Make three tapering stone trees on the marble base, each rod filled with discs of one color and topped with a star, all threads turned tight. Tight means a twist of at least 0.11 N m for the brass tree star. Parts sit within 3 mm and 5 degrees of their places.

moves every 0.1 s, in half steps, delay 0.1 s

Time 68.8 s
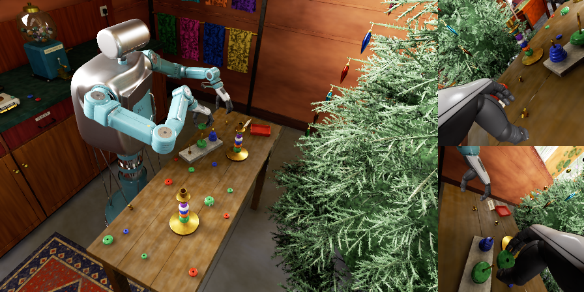C540 R490706541500600500597500523038t515518625i524571625m507572626e454671463 L518725609500600500421500561061t516491625i524415625m507415625e440691662

hold
hold
R499508503
R499518503t501505499
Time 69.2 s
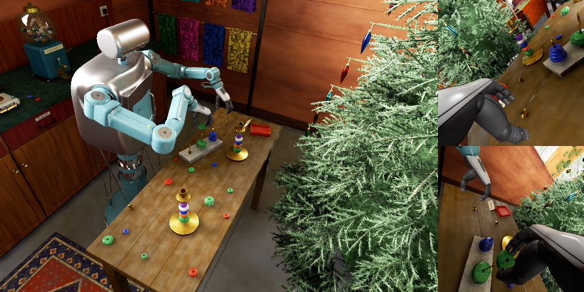C540 R490706541500600500597500523038t515518625i524571626m507572626e454671463 L518725609500600500421500561061t516491625i524415625m507415625e440691662

R500532504t501504499
R500540504
R499534503t500505499
R498524501t500506499
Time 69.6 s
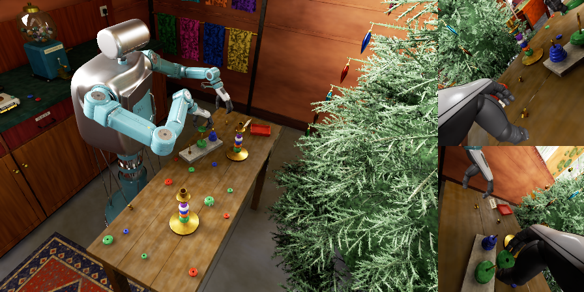C540 R490713542500600500597500524038t516518624i524571626m507572626e453675464 L518725609500600500421500561061t516491625i524415625m507415625e440691662

R500516500
R500512500
R500512500
R500516500
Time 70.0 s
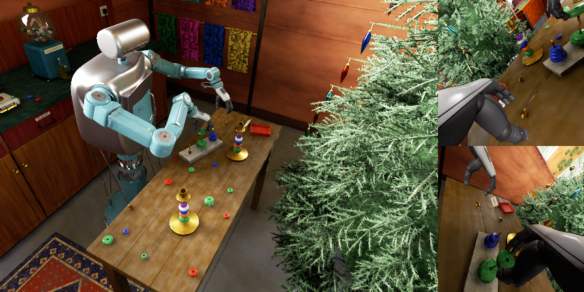C540 R490716542500600500597500524038t516518624i524571626m507572626e452677464 L518725609500600500421500561061t516491625i524415625m507415625e440691662

R500522500e496504497
R500530500
R500546500
R500560500
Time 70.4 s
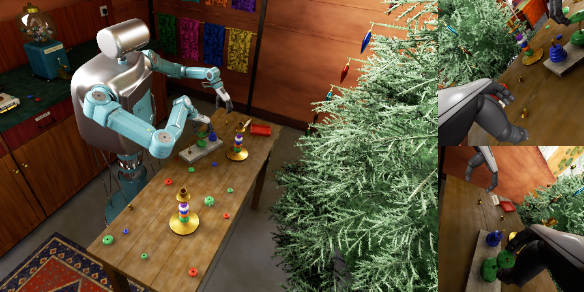C540 R490722542500600500597500524038t516518624i524571626m507572626e451679464 L518725609500600500421500561061t516491625i524415625m507415625e440691662

R500552500
R500534500
R500518500
R500510500
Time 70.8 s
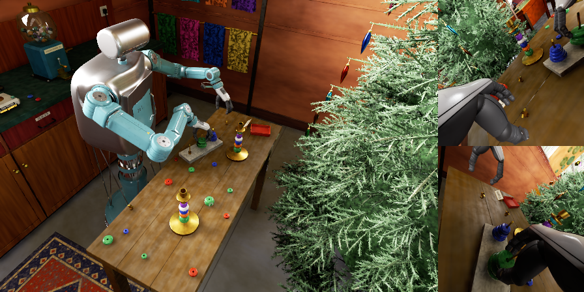C540 R490732542500600500597500524038t516518624i524571626m507572626e449684464 L518725609500600500421500561061t516491625i524415625m507415625e440691662

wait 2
R500502500i500497499
Rt500507499
Rt500508499m500496498
hold
Rt500506500m500497499
Rt500502500i500499500m500499500
